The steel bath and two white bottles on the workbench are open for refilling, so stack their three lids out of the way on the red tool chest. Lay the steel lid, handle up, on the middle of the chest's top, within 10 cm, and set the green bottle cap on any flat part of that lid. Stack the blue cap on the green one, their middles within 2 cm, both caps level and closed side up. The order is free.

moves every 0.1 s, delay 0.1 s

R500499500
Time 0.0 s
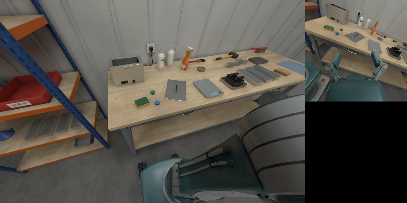C548 R591579292458513590582465544070 E487548

R495501506500497501500
R488504516500493503500
R482507525500488505500
R478509530500484506500
R476510532500483506500
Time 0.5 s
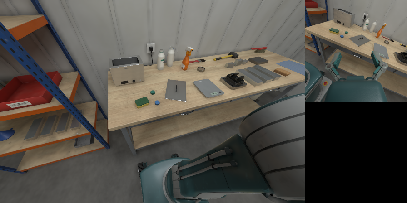C548 R584582302443510581576470557070 E487548

R475510532500482505500
R475510532499482505500
R476509531499482505500
R477509532498486503500
R477510532497493500500
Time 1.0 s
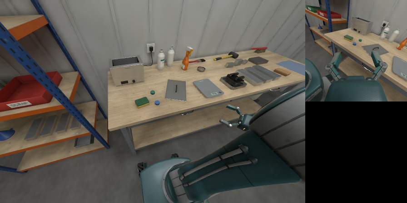C548 R570588321419506558555477580070 E487548

R478510532497502497500
R478510531495511494500
R477510531494516493500
R476510533493517493490
R473511536492517493500
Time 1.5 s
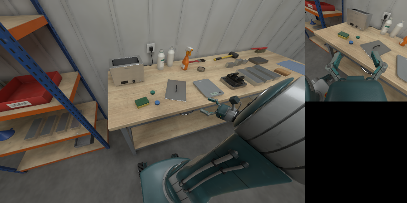C548 R557595339434521572569479569068 E487548

R470512538491517494500
R468513538491516496500
R466513538490515497500
R465513537489514498500
R464512536489514498500
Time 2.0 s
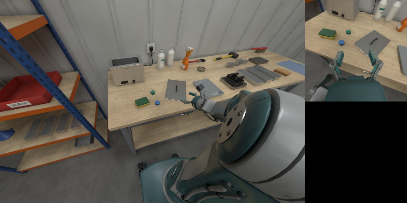C548 R541602359454537581583484554060 E487548

R462512534488514499500
R461512532487514500500
R462511530487514500500
R462511528487514500500
R462511525487514500500
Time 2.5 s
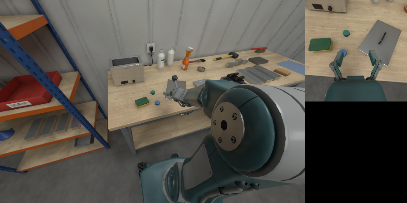C548 R518610378477558578595495532060 E487548

R463510523487514501500
R467509522488514501500
R470510520488514501500
R472511519488514501500
R474512518488514501500
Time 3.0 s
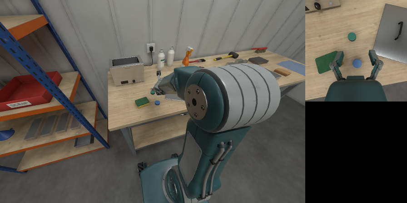C548 R503616389494573568600500509060 E487548

R478513518489515501500
R482514517489515501500
R489515514490513500500
R496515511491512500500
R501511506494508501500
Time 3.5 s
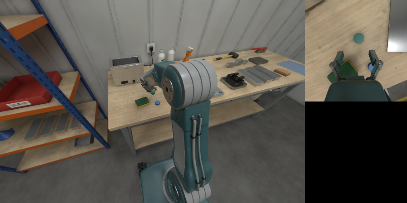C548 R494625398510586550598500481060 E487548

hold
R502499500500501500500
hold
hold
R501498499
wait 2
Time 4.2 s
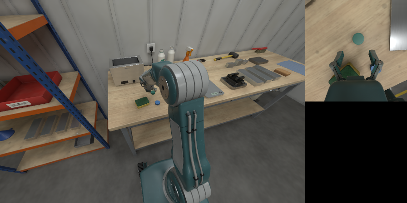C548 R495626399510587549598500479060 E487548

R502496499
hold
hold
hold
R505508507
R508517514
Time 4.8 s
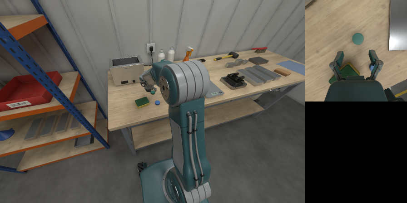C548 R495626399510586549598500479060 E487548

R509522517
R507521516
R505518512
R504513507
R502505503
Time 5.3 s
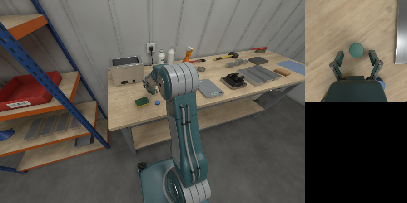C548 R499638407510587549598500479060 E487548

hold
hold
R501499499500500500460
R501499500500500500460
R501498500500500500460
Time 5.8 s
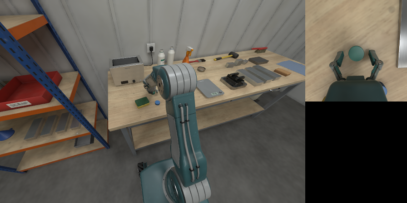C548 R499638408510587549598500479053 E487548

R501498499500500500460
R501499499500500500490
R501499499500500500490
R501499499500500500490
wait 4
R502487499
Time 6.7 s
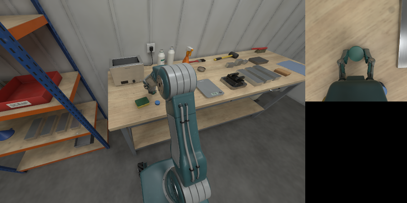C548 R499638408511587549598500479036 E487548

R506476498
R520474495500503501500
R535480491500506500500
R545490488500507500500
R549498487500507500500
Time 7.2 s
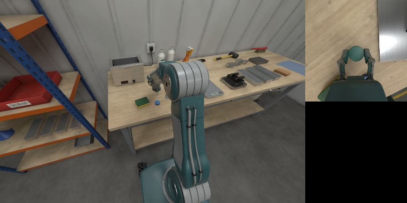C548 R512629404514587548596500472036 E487548

R550502487500507500500
R547502487500507500500
R537502490500506500500
R526501493500504499500
R514500496
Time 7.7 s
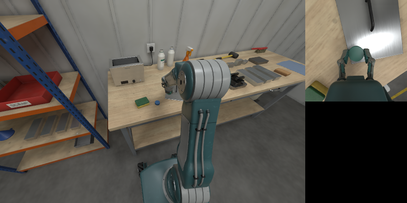C548 R533631399519587546593500462036 E487548

R505498498
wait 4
R500499499
hold
R500499499
hold
hold
R504507500
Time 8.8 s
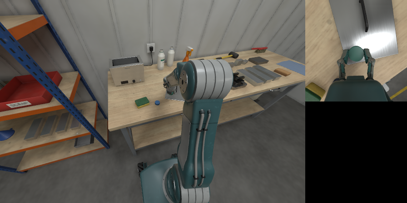C548 R534631398519587546592500462036 E487548

R507514500500500501500
R505514500
R502508499
R501503499501500500500
hold
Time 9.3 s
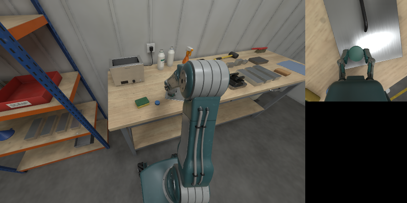C548 R536637398519587546592500462036 E487548

R500499499
hold
R500499499500500500517
hold
hold
